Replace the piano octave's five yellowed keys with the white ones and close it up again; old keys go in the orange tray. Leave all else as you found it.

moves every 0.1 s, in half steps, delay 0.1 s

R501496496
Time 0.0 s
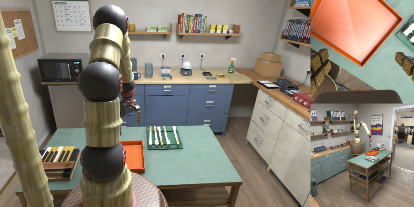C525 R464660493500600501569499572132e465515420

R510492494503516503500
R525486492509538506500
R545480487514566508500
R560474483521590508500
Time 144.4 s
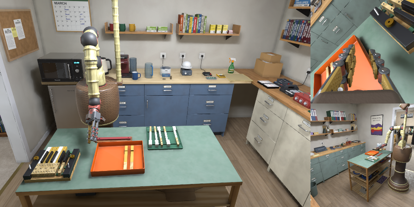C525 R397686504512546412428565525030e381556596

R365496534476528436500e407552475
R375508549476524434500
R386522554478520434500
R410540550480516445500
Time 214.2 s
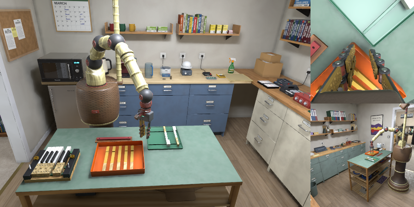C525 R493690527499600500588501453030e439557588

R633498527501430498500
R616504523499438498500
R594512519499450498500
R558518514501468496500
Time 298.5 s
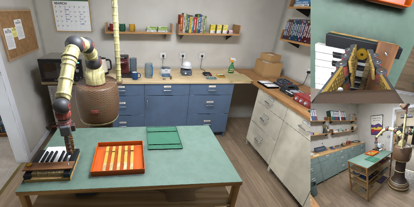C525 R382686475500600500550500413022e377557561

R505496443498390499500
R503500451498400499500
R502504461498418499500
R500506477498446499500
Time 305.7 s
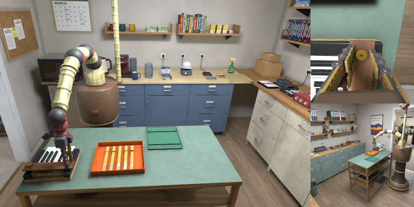C525 R383693461500600500537500407032e378572553

R499496504498380499500
R499496504500424500500
R499496504500480500500
R499496504500546500500
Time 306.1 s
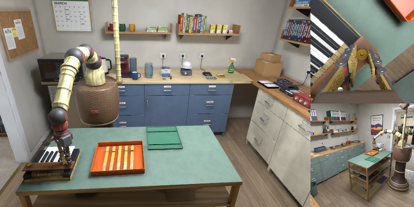C525 R384693461500600500580500440023e378571553

R497496503500594500492
R497496503500620500500
R499496504500626500500
R499496504500628500504
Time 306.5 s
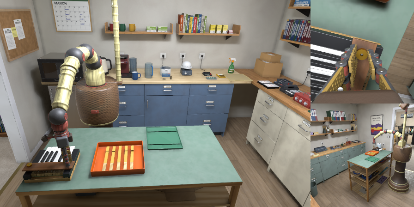C525 R383693461500600500518500402022e378571553

R499496502502628501500
R499496502502626501500
R499496502500626500500
R499496502500628500500
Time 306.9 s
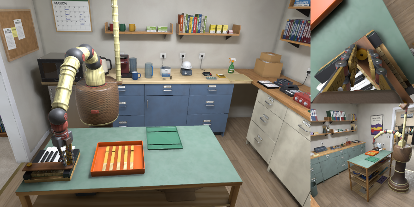C525 R383693461500600500435500424022e378571553

R499496502500628500500
R499496502500626500500
R499496502500626500500
R500496500499628502500
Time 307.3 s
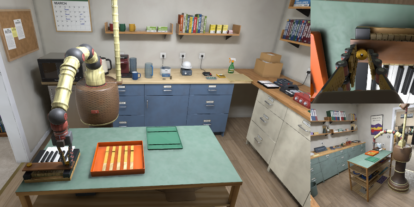C525 R383693461501600500400501504022e378571553

R500496500499628502500
R500496500499628502500
R500496500500626500500
R500496500500626500500
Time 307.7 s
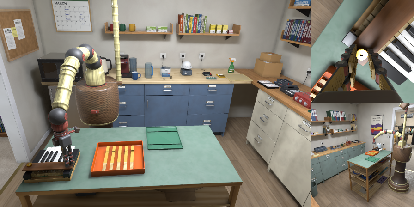C525 R383693462500600500441500580022e378572553

R500496500499628502500
R498496499499628502500
R498496499499626502500
R498496499500626500500
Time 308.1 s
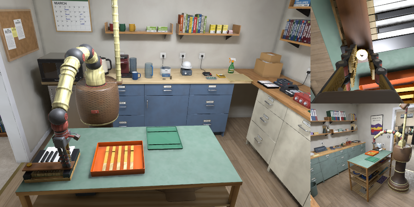C525 R384693462500600500525500597022e378572553

R498496499499628502510
R498496499499628502500
R498496501499620502500
R498496501498578499500
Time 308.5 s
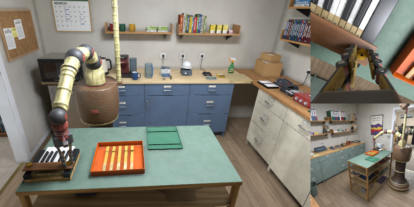C525 R384693461500600500591500542022e378572553

R498496501498532499500
hold
hold
hold
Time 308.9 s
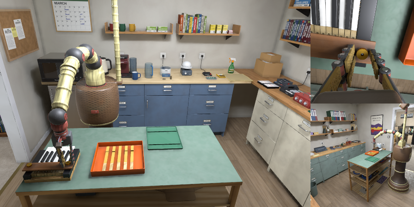C525 R383693461500600500596500529032e378571553

hold
R499496504500450500500
R497496503500400500500
R498496501500374500500
R499496502500374500500
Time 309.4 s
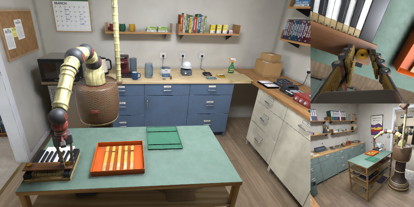C525 R383693461500600500574500567032e378571553

R499496502499374498500
R499496504499374498500
R497496503501374498500
R499496504500374500500
